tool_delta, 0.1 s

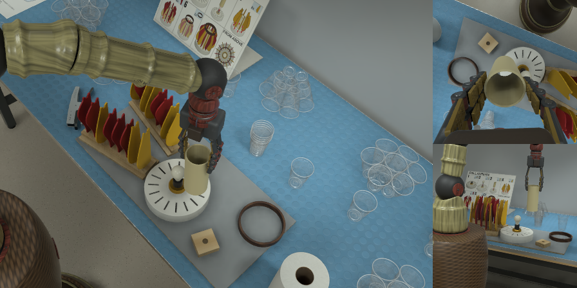R 40 925 618, 0 100 -1, -93 0 38, 63. Base. Camera 2096, 8 81 58, 100 -9 0

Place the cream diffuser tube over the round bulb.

R465549519499499500497 B500500500
